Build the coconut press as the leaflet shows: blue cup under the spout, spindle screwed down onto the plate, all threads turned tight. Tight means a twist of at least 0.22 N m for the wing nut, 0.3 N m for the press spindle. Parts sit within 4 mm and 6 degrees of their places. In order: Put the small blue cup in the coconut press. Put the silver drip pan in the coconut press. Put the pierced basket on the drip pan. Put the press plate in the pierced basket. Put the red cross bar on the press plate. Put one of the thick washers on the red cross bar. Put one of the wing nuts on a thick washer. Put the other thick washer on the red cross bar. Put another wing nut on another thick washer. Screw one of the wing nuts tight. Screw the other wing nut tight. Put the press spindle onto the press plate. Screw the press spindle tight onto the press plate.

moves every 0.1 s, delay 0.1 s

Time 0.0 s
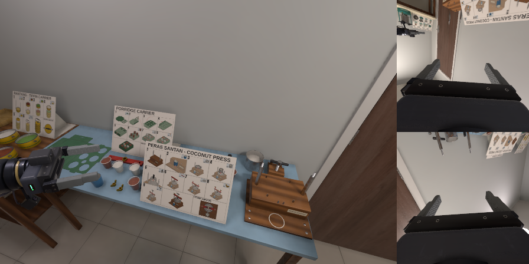C536 R625596296462509592408488463110e595578185 L437579328590515541458507590110e411550234

hold
R500497500 L500497500
R500490500e500491500 L500490500e500491500
R500482500e500482500 L499482500e500482500
R500478500e500478500 L500478500e500478500
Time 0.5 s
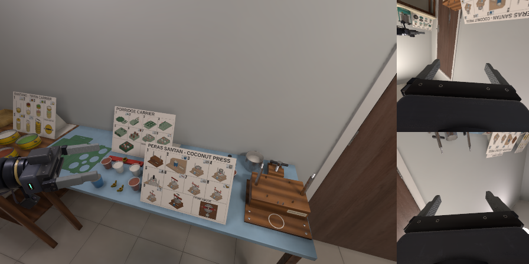C536 R625595296462509592408488463110e595578185 L437578328590515541458507590110e411550234

R499479500e500479500 L500480500e500479500
R500484500e501482500 L500484500e500481501
R500492500 L500492501e500489501
L500498501
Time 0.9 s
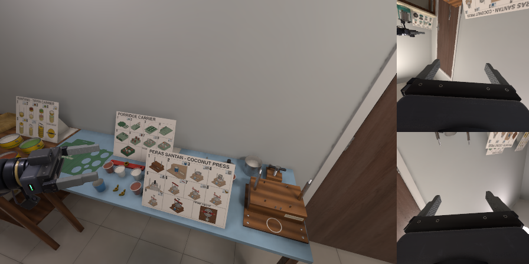C536 R625595296462509592408488463110e595578185 L437579328590516541458507590110e411550234

hold
hold
hold
L500491500500500500468
L499480500
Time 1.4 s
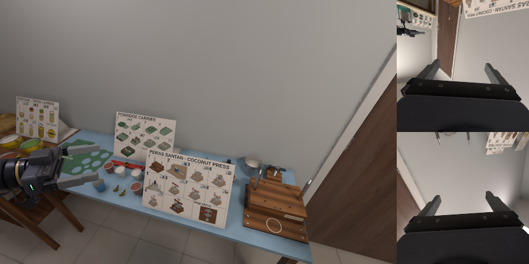C536 R625595296462509592408488463110e595578185 L437579328590516541458507590110e411550234

L498466501501500501500
L497456503502500503500
L492455507504500507500
L487460512507500512500
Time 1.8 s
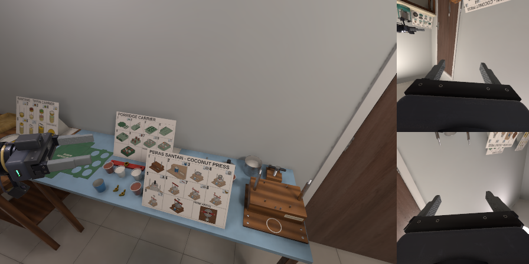C536 R625595296462509592408488463110e595578185 L436566329590517541457505590078e412550232

L480478519510501518500
L474498524513502523500
L469519528515504528500
L466535531516505531500
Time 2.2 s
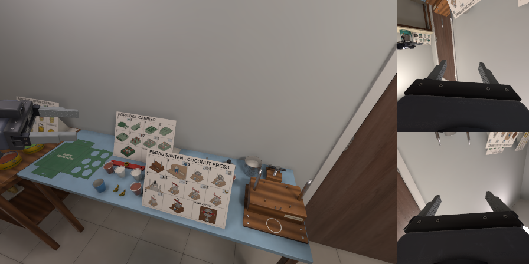C536 R625595296462509592408488463110e595578185 L429555335585531543459486590078e415545242

L466543531515507532500
L466546530514508532500
L466548530512509532500
L466549530511510531500
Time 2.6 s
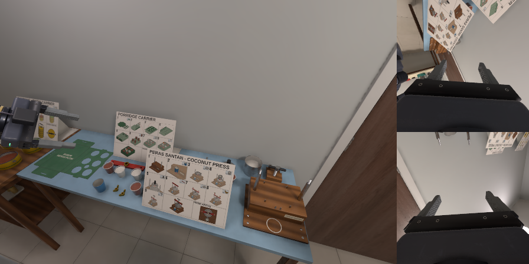C536 R625595296462509592408488463110e595578185 L415570347569556546482452586078e428539265

L466548528510511531500
L466548528509512531500
L466548528507512531500e508510534
L466548529506513531500e508512534
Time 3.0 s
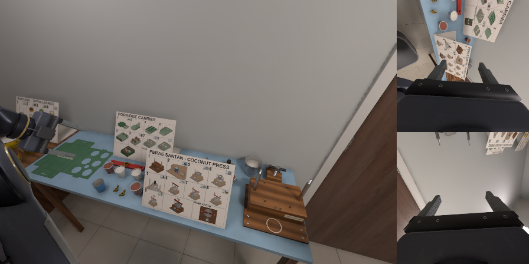C536 R625595296462509592408488463110e595578185 L401590360546575547522439576078e433542283

L466549528504514532500
L467548527503514531500
L470550525502513529500
L472553523500512526500
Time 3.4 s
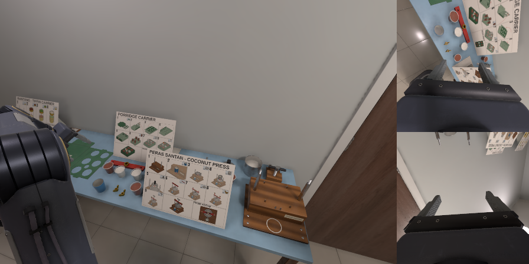C536 R625596296462509592408488463110e595578185 L385614374515587546566456561078e436548297

L475556520499510523500e503522531
L479557517499509520500e501524530
L482560513499508517500e497525528
L485560510499506513500e494526525
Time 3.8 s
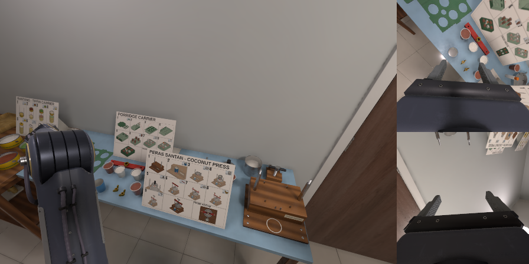C536 R625596296462509592408488463110e595578185 L375637383492589545586484548078e436558310

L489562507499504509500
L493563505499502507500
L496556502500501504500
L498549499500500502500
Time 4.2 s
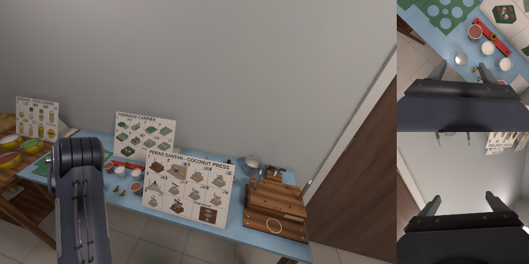C536 R625596296462509592408488463110e595578185 L370664387482588544591498541078e432570320

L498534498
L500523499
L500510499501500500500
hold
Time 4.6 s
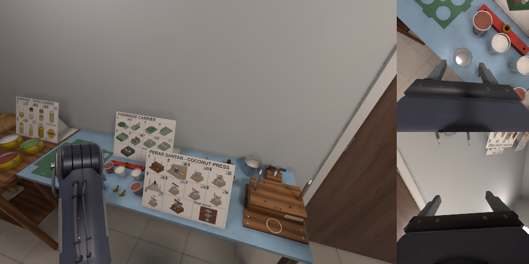C536 R625596296462509592408488463110e595578185 L369680387480588544591500541078e427578324

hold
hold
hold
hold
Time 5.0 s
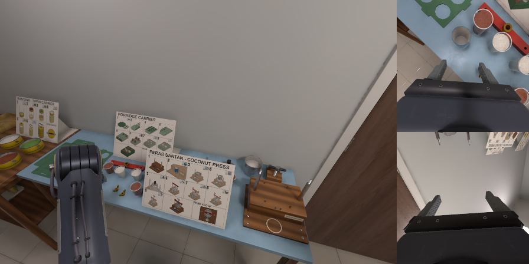C536 R625596296462509592408488463110e595578185 L369681387481588544591500541078e426578324

hold
L500499499
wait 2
L501497492499503500500e501497498
L502495485497507500500e499492494
L502492476495512499500
